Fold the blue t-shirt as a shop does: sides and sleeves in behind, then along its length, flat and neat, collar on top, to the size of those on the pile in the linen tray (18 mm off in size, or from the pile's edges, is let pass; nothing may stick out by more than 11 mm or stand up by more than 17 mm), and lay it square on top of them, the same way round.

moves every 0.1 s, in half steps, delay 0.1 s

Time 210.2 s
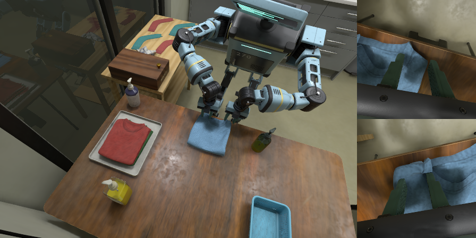C555 R551712403505600498595495468033e512636470 L583712396490599503594511469040e665659393

R509500528 L507500520
R507500527 L506500518
R506500525e491490512 L505500516
R507500522 L505502516e503496498
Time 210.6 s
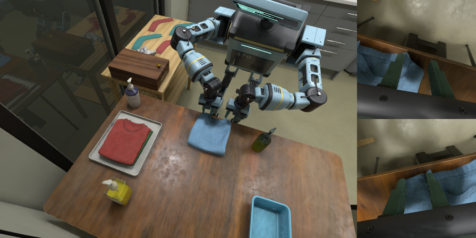C555 R553712410505600498595495468033e509635473 L585712401490599503594510469040e667659393

R507500520 L505500514
R505500516 L503498510
R504498509 L502500506
R502500503
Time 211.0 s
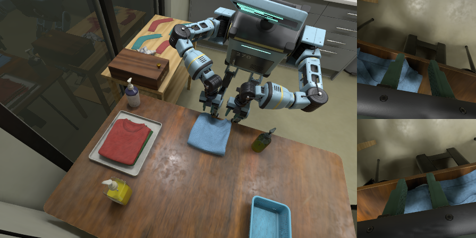C555 R554712414505600498595495468033e508633475 L586712404490599503594510469040e667659393

hold
hold
R496492501 L500492497500500497500
R492484499500500500504 L502484496499502496503
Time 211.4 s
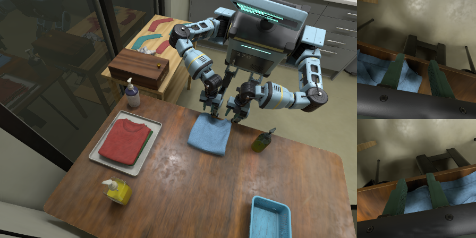C555 R554712415505600498595495468033e507633475 L586712404490599503594510469040e668659393

R488478497500502500500 L502480493499504496500
R486478495500504500503 L503480490499504496500
R485480494 L502482486498502497500
R481484491500502500500 L500486483498500497500
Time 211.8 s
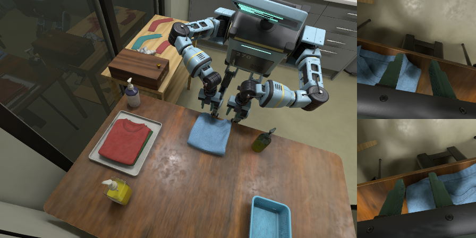C555 R551707414505600498594495467040e507632477 L586708402494600502594507466043e666656392

R478488487 L498492477
R474490482500500500503e502496499 L496494471
R473494477e503494498 L493496468
R474494475 L493496468
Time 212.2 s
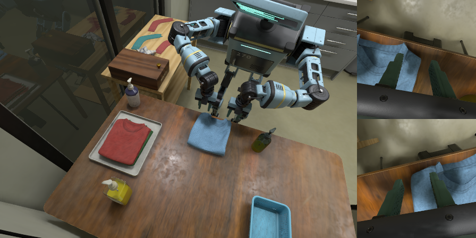C555 R546705411505600498594495466043e506631478 L586706397495600502594505466043e665654392

R478498477 L493500470
R483502478 L494502475
R487508480 L495506479
R490514483 L495512484
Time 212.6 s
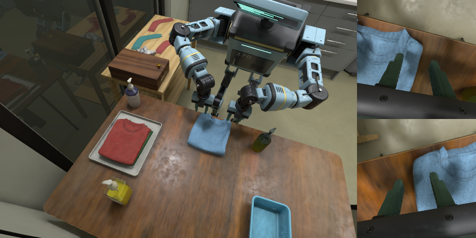C555 R542704405505600498594495466043e507632476 L584706390495600502594505466043e664654393

R492516486 L496516488
R494514489 L496516491
R497508492 L496510495
L499504498
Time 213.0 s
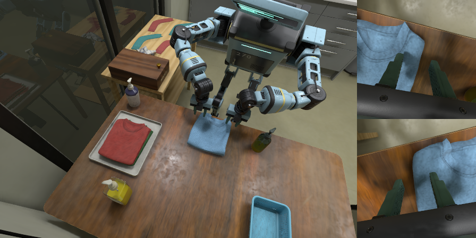C555 R540708403505600498594495466043e509634474 L583709388495600502594505466043e663655393

R500500500
hold
hold
R500504500 L500504500
R502510499 L500508500
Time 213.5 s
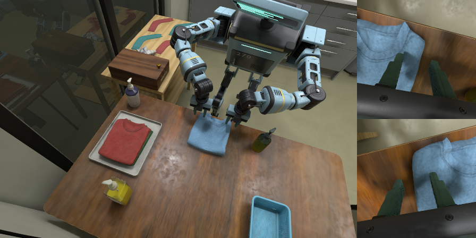C555 R540708402505600498594495466043e509635474 L583710388495600502594505466043e663655393

R500514497 L500514500
R500516497 L500514500
R502516499 L498516501
R502516499 L498516501
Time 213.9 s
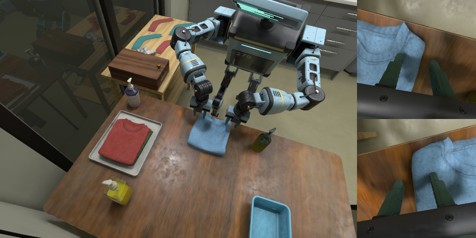C555 R540710402505600498594495466043e509636473 L583712388495600502594506466043e663657394

R500514500 L500514500
R500512500 L500510500
hold
hold
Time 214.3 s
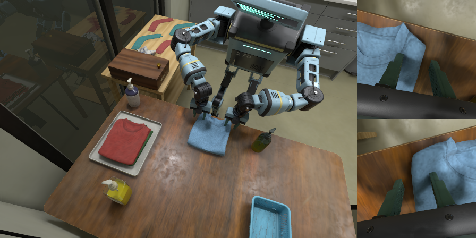C555 R540714402505600498594495466043e509638473 L583715388495600502594505466043e663658394

hold
R500502500 L500502500
R500504500 L499504498
hold
hold
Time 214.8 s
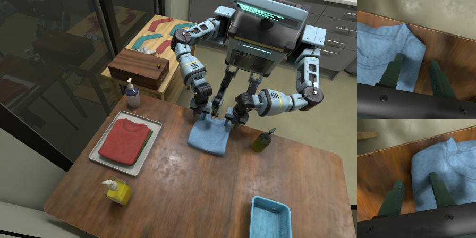C555 R540714402505600498594495466043e509638472 L583716388495600502594505466043e662659394

hold
R500502500e502494499 L501502502
R500504500 L500504500
L500502500
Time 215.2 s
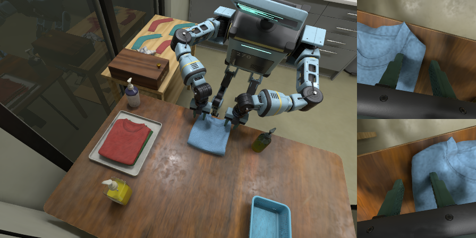C555 R540715402505600498594495466043e509638472 L583716388495600502594505466043e662659394

hold
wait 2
R500504500 L500502500
L500504500
hold
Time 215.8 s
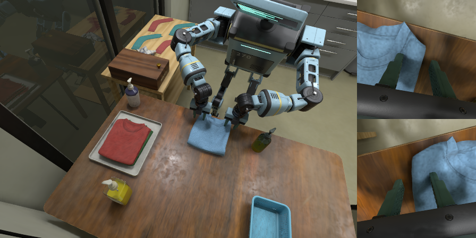C555 R540715402505600498594495466043e510638472 L583716388495600502594505466043e662659394

R500502500
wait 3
R500502500 L500502500
R500504500 L500504500
hold
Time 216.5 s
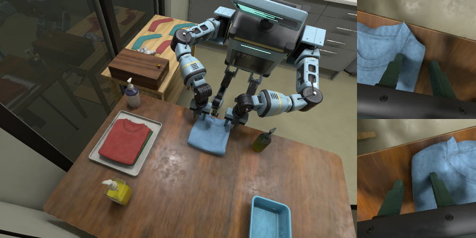C555 R540715402505600498594495466043e510638472 L583717388495600502594505466043e662660394

hold
hold
R500502500 L500502500
R500504500 L500504500
R500504500
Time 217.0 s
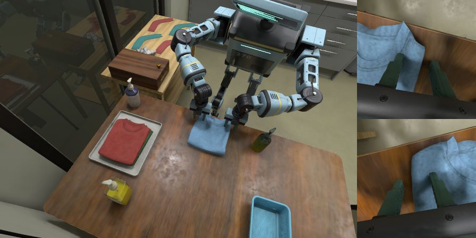C555 R540716402505600498594495466043e510638472 L583717388495600502594506466043e662660394

hold
L500502500
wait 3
L500504500
hold
L500504500
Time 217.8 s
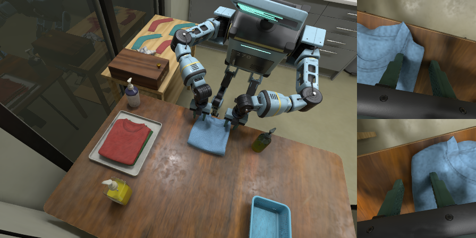C555 R540716402505600498594495466043e510639472 L583718388495600502594506466043e662660394

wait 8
R502504499497500492497 L499504498501502504497e506496498
R503504498494500482492 L497504500504502509492
R504504499494500482500 L496504501504500509500
R503504498495500486495 L496504501503498508495
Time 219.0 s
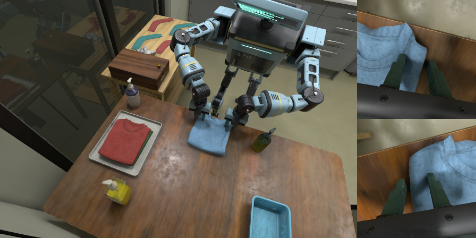C555 R541716402511599496593488467035e508640474 L583718388491600503593510466035e664660394

R505502496497500490500 L494502502502500506500
R504502499498500491494 L497504502502500506495
R506500498497500492500 L494502502502500506500
R506502498497500492495 L496502501504500505494
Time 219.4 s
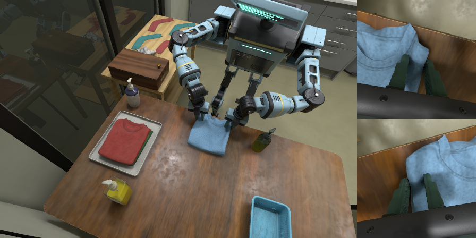C555 R542717401520598493592478467025e506643476 L582718388485599505593515466026e666661393

R504502499498500494500 L494502502504500505500
R503500498499500496495 L496504501501500504495
R506500498 L495502504
R506500498500500500493 L497502502500500500493
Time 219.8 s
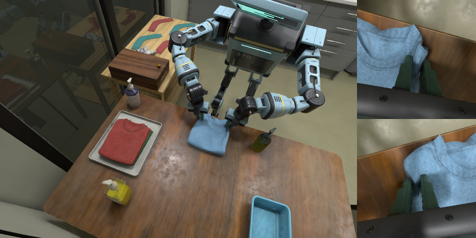C555 R543716401525596491591474467015e505644477 L580718389482598506592520466015e667662393

R506500498500500500493 L494502502502500499493
R505500496 L494502502
R503500498
hold
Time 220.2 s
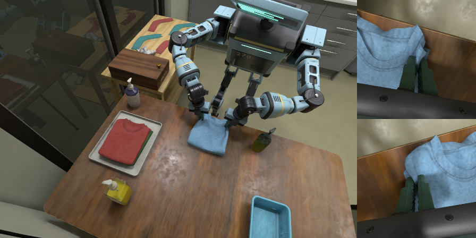C555 R544716400525596491591473467007e506644477 L579718389482598507592520466007e666662394

hold
hold
R501502504 L501504504
R504504509 L502504509
R505504514 L504504512
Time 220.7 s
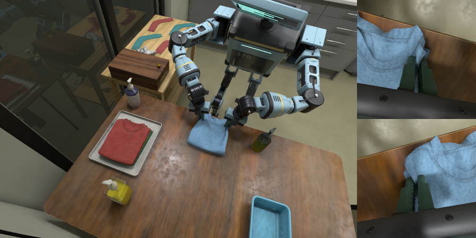C555 R545716401525596491591473467007e505644477 L579718390482598507592520466007e666662394

R506502515 L506504515
R506502515e493494510 L506504518
R508502517500500500500e493492510 L507504520
R507502520e493492510 L508502521
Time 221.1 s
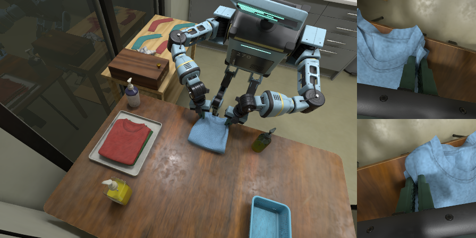C555 R546716404525596491591473467007e504643479 L580718393481598507592520466007e667663393

R505502521 L508502521500500500500
R507502520 L507504520500500500495
R508502521 L507504520
R507502520 L507504520
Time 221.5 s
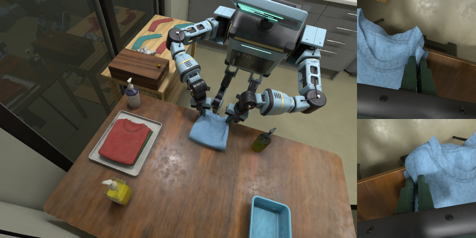C555 R547716409525596491591473467007e502642481 L582718397481598506592520466004e669663393

R506502518 L508504521
R508502517 L507504520
R506502515 L506504515
R505502514 L505504514
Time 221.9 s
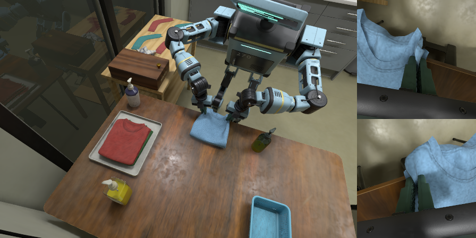C555 R549717413525596491591473467007e501642484 L583718401481598506592520466004e670664393

R504502512 L504504512
hold
hold
hold
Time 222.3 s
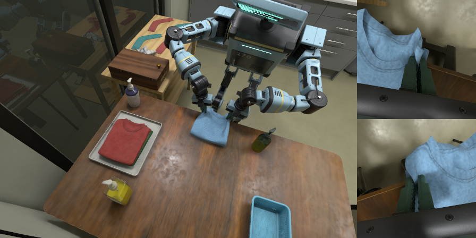C555 R549717415525596491591473467007e500642485 L584718403481598506592520466004e671664393

hold
hold
hold
hold
R497498502499500498507 L504498499502500503511
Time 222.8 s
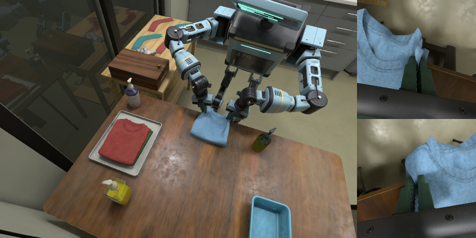C555 R549717414525596491591473467007e500642485 L584718403481598506592520466004e671664393

R494494502498500494514 L507494500504500509520
R494492502497500492500 L507492500504500512500
R494492502496500491508 L504492499505500514512
R495492504497500490500 L504494499505500514500
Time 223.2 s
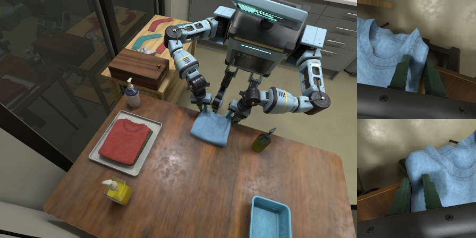C555 R548715415529595489590469468027e498642487 L585716403474596509590527467030e675665393

R494494502496500488508 L504494499506500515506e532504499
R494496502494500485500 L504496499508500517500
R492498506492500483508 L509498498506500518506
R495498506494500482500 L507498500506500518500
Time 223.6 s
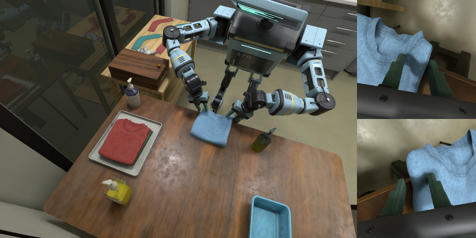C555 R547714416539591486586459469043e496645492 L586716403463592514586539469044e682667393

R496496505494500482506e489512526 L506496501507500520506
R498498501494500482500 L503498500507500520500
R502500499494500482505 L500500500506500518505
R503504500494500482500 L497502500508500517500
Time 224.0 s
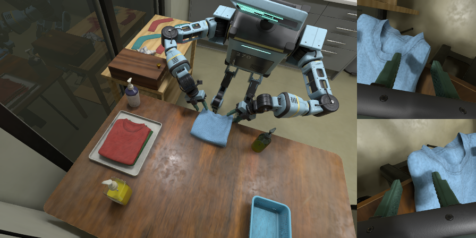C555 R547713416551584482579446472055e494648498 L587715403450585518580553471055e691671394

R503512500494500485505 L496508501508500517505
R506518498495500484500 L496510501506500518500
R506528498496500485500 L497510500505500516500
R507530500498500491500 L496508498504500509500
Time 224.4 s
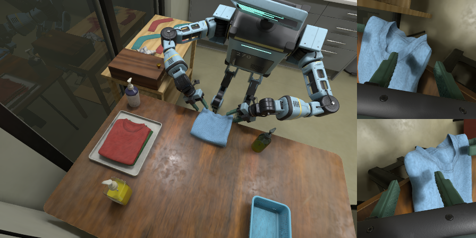C555 R546712417561576477572435475058e492652502 L587716404439576522572564473060e696676396

hold
R509532498
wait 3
L499502496
L498504494
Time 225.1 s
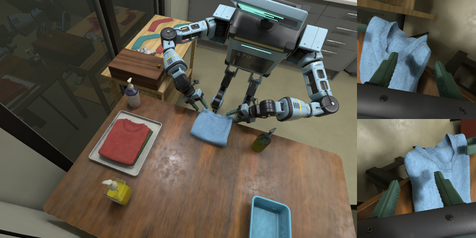C555 R546712417561575476571434475058e492653502 L586717404437575523570567474060e697677397

hold
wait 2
R508520497
R506510498
R504502499
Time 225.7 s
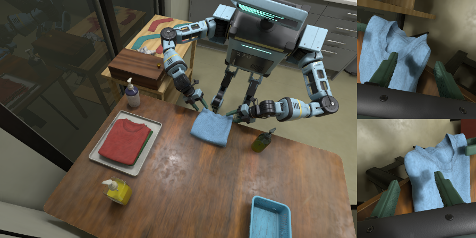C555 R546712417561576477571434475059e492653502 L586717403437575523570567474060e697677397

R504496502e500496500
R505496504
R505498506
R502508506
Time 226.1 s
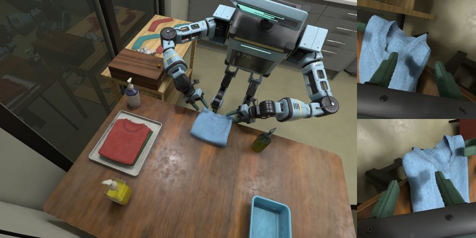C555 R547711417562575477571434475060e492652503 L586717403437575523570567475060e697677397

R500512503
hold
hold
hold
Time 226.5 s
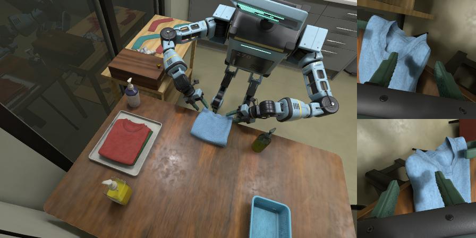C555 R547713418563575477570433475060e492653503 L586717403438575523570567475060e697677397

R502508499
R502516499
R502516499
R502514499
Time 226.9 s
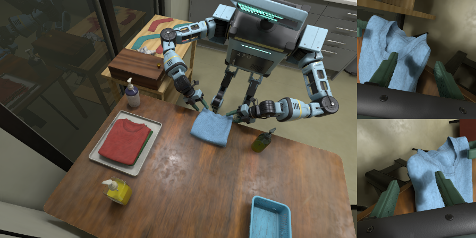C555 R547715418563575477570433475060e492654503 L586717403438575523570567475060e697677397

hold
hold
hold
L490504500498500501511
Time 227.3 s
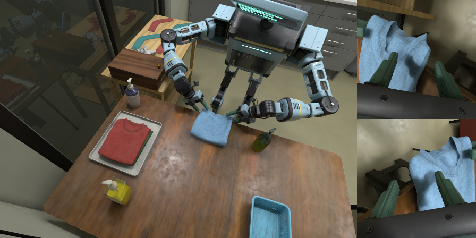C555 R548716418563575477570433475060e492655503 L586717403438575523570567475060e697677397

L481508504498500501515
L478510504
L476516505501500502500
L470514507
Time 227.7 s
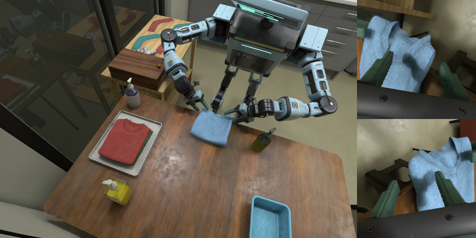C555 R548716418562575477570433475060e492655503 L584717404438576522571565474075e695677397

L469514508
L466514508
L469512508502502506497
L470510507
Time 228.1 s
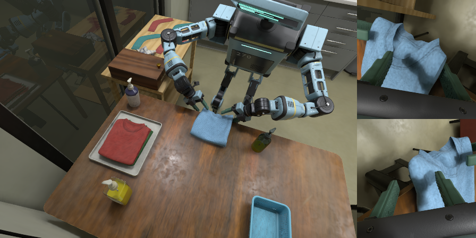C555 R548716418562575477570433475060e492655503 L580717406439576522572565475075e690677396

L476506505502500506492
L484502502
L492492499499502506486
L499490496
